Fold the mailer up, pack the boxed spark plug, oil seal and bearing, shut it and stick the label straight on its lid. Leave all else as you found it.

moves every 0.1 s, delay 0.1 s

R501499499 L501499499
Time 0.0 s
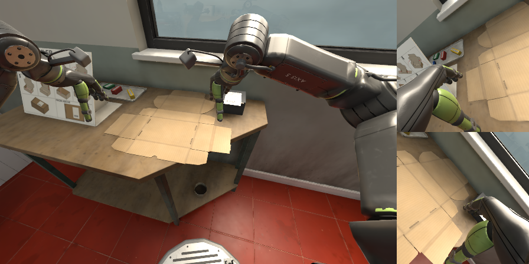C544 R511561344499600500491500600096t515488623i521606624m504606625r487607622l472604602e586536307 L414561345499600500509500400096t515512623i521394624m504394625r487393622l472396602e376555272 E495544

B501504499
B502515496
B504529491
B506541487
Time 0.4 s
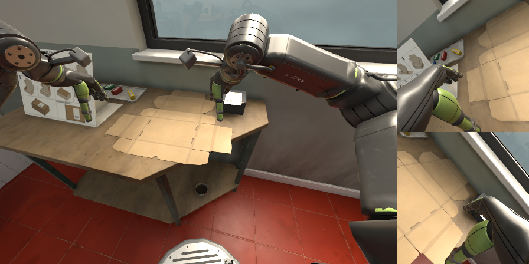C544 R510561344499600500491500600096t515488623i521606624m504606625r487607622l472604602e585536308 L414561345499600500509500400096t515512623i521394624m504394625r487393622l472396602e375555272 E495544

B508549486
B509553485
B508552485
B507546486
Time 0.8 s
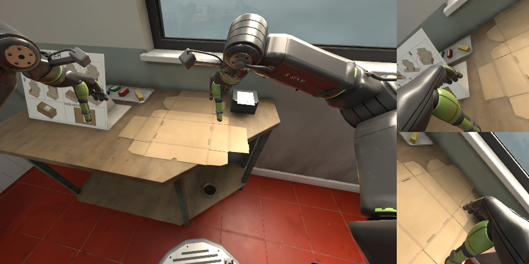C544 R511561344500600500491500600096t515488623i521606624m504606625r487607622l472604602e588536308 L414562346500600500509500400096t515512623i521394624m504394625r487393622l472396602e379555271 E495544

B506535489
B504522493
B501509497
hold
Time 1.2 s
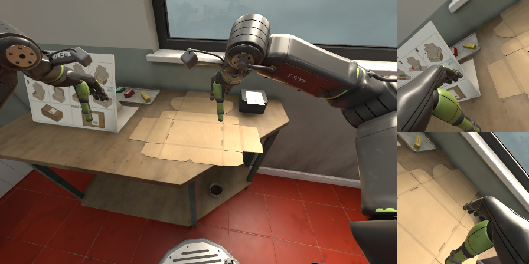C544 R512561344500600500491500600096t515488623i521606624m504606625r487607622l472604602e588536307 L415562345500600500509500400096t515512623i521394624m504394625r487393622l472396602e378555273 E495544

hold
hold
hold
hold
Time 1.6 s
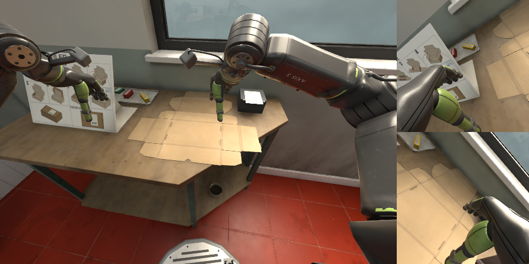C544 R511561344499600500491500600096t515488623i521606624m504606625r487607622l472604602e586536307 L414561345499600500509500400096t515512623i521394624m504394625r487393622l472396602e375555273 E495544

hold
hold
hold
Li499500500m500508500r500503501
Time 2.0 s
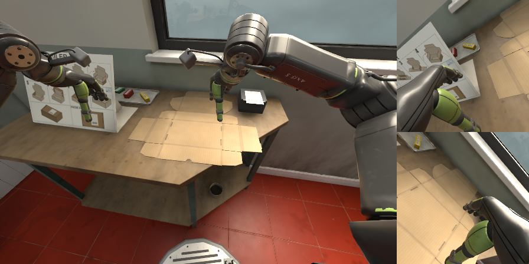C544 R511561344499600500491500600096t515488623i521606624m504606625r487607622l472604602e586536307 L414562345500600500509500400096t515512623i521394624m504394625r487393622l472396602e376555272 E495544

Li497500500m500530494r500525500l501510505
Li495500500m501553474r501555484l504540505
Li495500500m502552453r502560458l507563484
Lm502532456r502540445l506553458
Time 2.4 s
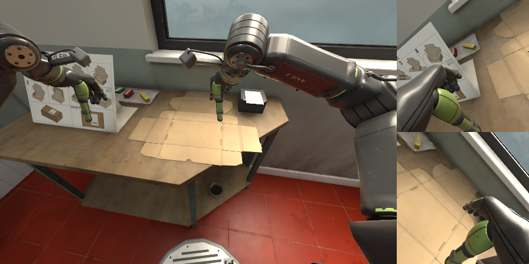C544 R511561344499600500491500600096t515488623i521606624m504606625r487607622l472604602e586536307 L414562345499600500509500400081t515512623i517395624m505436611r488434616l474421610e376555272 E495544

Lr501514460l503526456
Lr501502483l501504471
Lr501500496
hold
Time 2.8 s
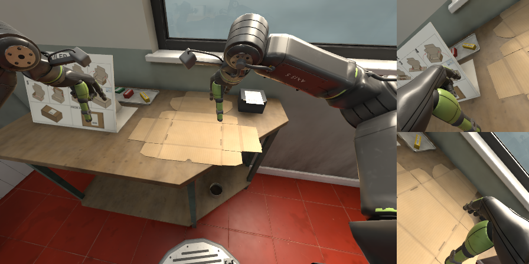C544 R511561344499600500491500600096t515488623i521606624m504606625r487607622l472604602e586536307 L414561345499600500509500400071t515512623i515395624m506456575r490460567l479461563e376555272 E495544

Ri499500500m500496500 Ll500500498
Ri497500500m500476497r500484501l500495502
Ri496500500m501449480r500456492l502471507
Ri495500500m502444456r502437465l506442492
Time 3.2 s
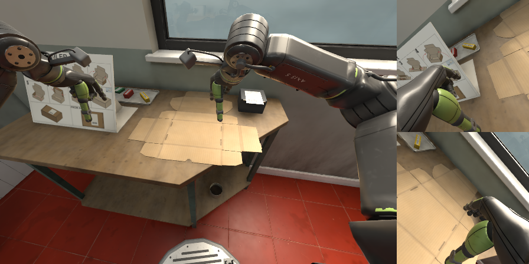C544 R511561344499600500491500600096t515488623i519606624m504592624r487598623l472601604e586536307 L414562345499600500509500400072t515512623i515395624m506457575r491460566l479461560e376555272 E495544

Rm502464456r503451448l507441464
Rm501486472r503477456l505465455
Rl501492466
Rm500499495r500500495l500500486
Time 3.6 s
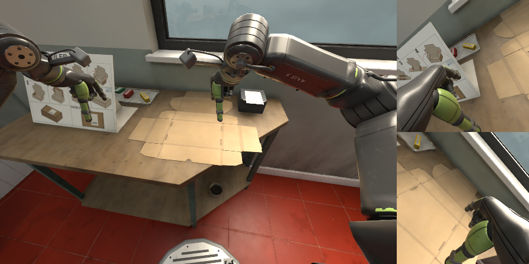C544 R511561344499600500491500600072t515488623i515605624m506544579r490540572l479538569e586536307 L414562345499600500509500400072t515512623i515395624m506457575r491460566l479461560e376555272 E495544

Rr500500496l501500494
hold
R500501498499500501500r500500498
R499503496497500502500r500500499
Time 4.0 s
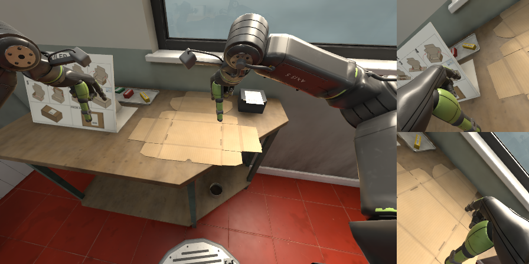C544 R511561344499600500491500600072t515488623i515605624m506544575r490540567l479539560e586536307 L414562345499600500509500400072t515512623i515395624m506457575r491460566l479461560e376555272 E495544

R497505493495500504500
R496506491493500506500e503503499
R495508489491500507500e504501498
R494509486489501508500e503504499
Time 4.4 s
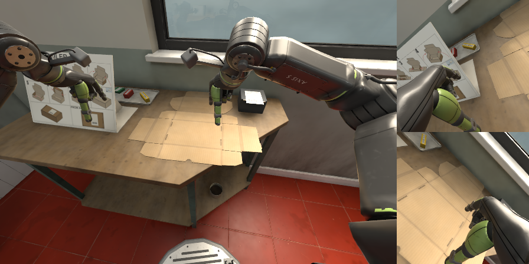C544 R509563341493599491491508599072t515488623i515605624m506544575r490540567l479539560e586537307 L414562345500600500509500400072t515512623i515395624m506457575r491460566l479461560e376555272 E495544

R492510483487501509500e504506499
R491510481484501511500e504508499
R490509478482502513500e506509498
R489507476480504514500e508509497
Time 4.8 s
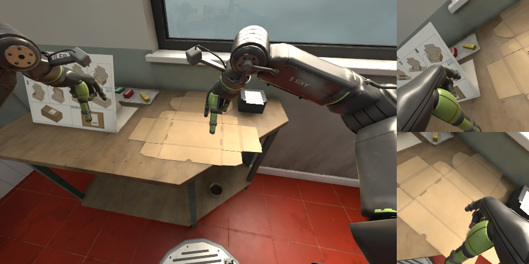C544 R504568333478593470490528595072t515488623i515605624m506544575r490540567l479539560e588540307 L414562345500600500509500400072t515512623i515395624m506457575r491460566l479461560e376555272 E495544

R488504474478505514500e508510497
R488501473476506515500e507511497
R488496472473507516500e508510496
R488491472471508517500e509510495
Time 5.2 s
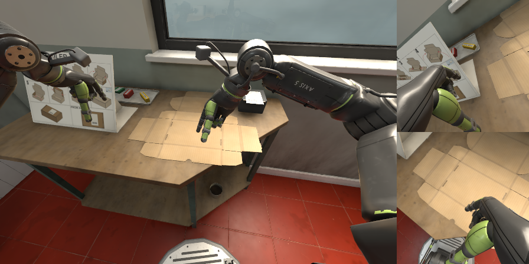C544 R498569320456571444488556582072t515488623i515605624m506544575r490540567l479539560e592544305 L414562345500600500509500400072t515512623i515395624m506457575r491460566l479461560e376555272 E495544

R488486474469509517500e509513495
R489480477466510517500e510514494
R491475482464512517500e510513494
R493470488462513516500e510513493
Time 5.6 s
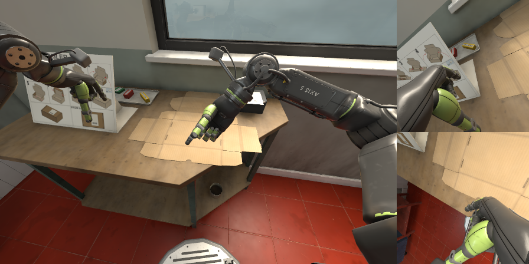C544 R491560309435525429479585549072t515488623i515605624m506544575r490540567l479539560e596549303 L414562345499600500509500400072t515512623i515395624m506457575r491460566l479461560e376556272 E495544

R495467495460513516500e509513493
R498463503457514516500e511514491
R501461512456515515500e512513490
R505460521455515516500e511511490
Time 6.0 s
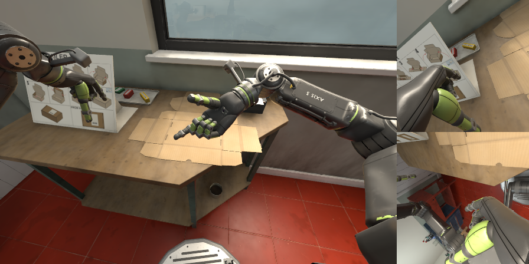C544 R489543309422468447463593498072t515488623i515605624m506544575r490540567l479539560e600555299 L414562345499600500509500400072t515512623i515395624m506457575r491460566l479461560e376556272 E495544

R508461531454516516500e512511489
R512462541452517516500e510511490
R517466549450518517500e509512490
R523473555449519517500e510509489
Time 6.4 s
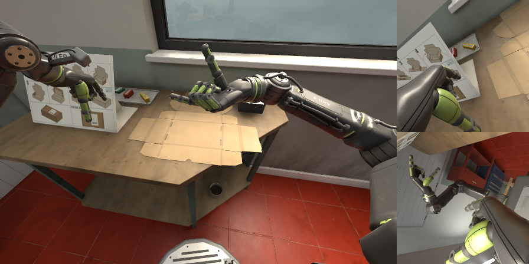C544 R493525326428431504438562452072t515488623i515605624m506544575r490540567l479539560e605558295 L414561345499600500509500400072t515512623i515395624m506457575r491460566l479461560e376555272 E495544

R526482557450519516500
R528493554451518515500
R528504548453516513500
R528514540455515511500
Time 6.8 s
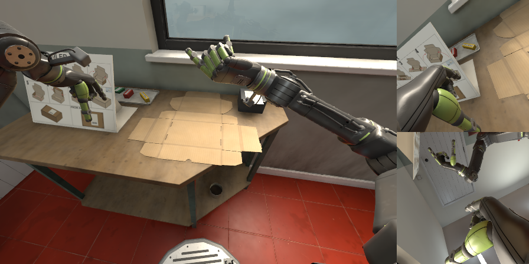C544 R505520353452446570416505446072t515488623i515605624m506544575r490540567l479539560e608562291 L414561345499600500509500400072t515512623i515395624m506457575r491460566l479461560e376555273 E495544

R526521532456513510500
R524528523457511508500e504505494
R522534514458510507500e505505493
R518538504460508506500e504504494
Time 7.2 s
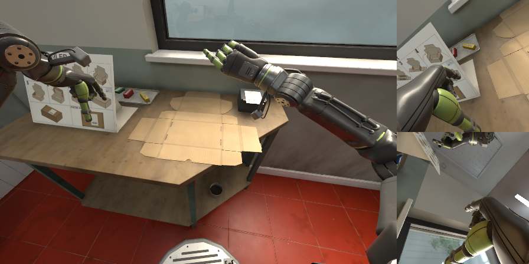C544 R516532367471499596410465472072t515488623i515605624m506544575r490540567l479539560e611564288 L414561345499600500509500400072t515512623i515395624m506457575r491460566l479461560e376555273 E495544

R516538497461507505500e503504495
R514538490462506503500e502503496
R512536483464505502500e504501495
R511534477467504501500e503502495
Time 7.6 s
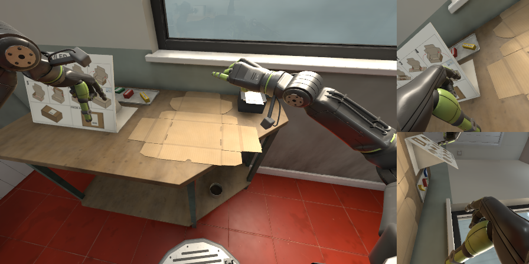C544 R523552365479551583412453506072t515488623i515605624m506544575r490540567l479539560e612566286 L414562345499600500509500400072t515512623i515395624m506457575r491460566l479461560e376555273 E495544

R510531473469503500500e503502495
R509527470470502499500e503501496
R508524469473502498500e502501497
R508520469476501497500e502501497
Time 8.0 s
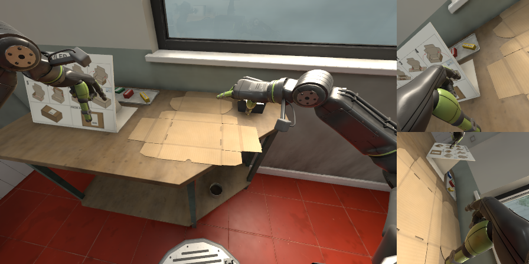C544 R527566352482583553412462530072t515488623i515605624m506544575r490540567l479539560e614566283 L414561346499600500509500400072t515512623i515395624m506457575r491460566l479461560e376555273 E495544

R508516470478500497500e502501497
R507513471480500497500e501501498
R506510474483500497500e500501499
R506507477485500497500e501500499
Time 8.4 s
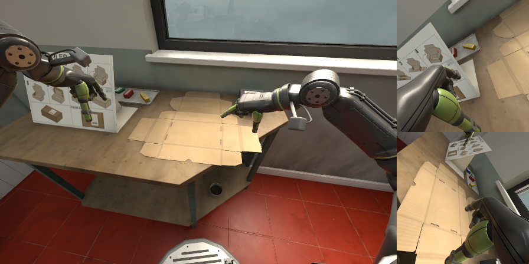C544 R531574339486596524411477540072t515488623i515605624m506544575r490540567l479539560e615567282 L414562346499600500509500400072t515512623i515395624m506457575r491460566l479461560e376556273 E495544

R506505480488499497500e501500499
R505503483491499498500e500502499
R504502487493500498500e501501499
R503502491495500499500
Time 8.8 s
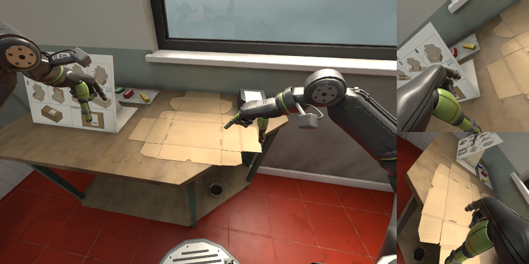C544 R533577330489599508410487542072t515488623i515605624m506544575r490540567l479539560e615567281 L414562346499600500509500400072t515512623i515395624m506457575r491460566l479461560e376555273 E495544

R501500495
R500499498
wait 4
R500498498
hold
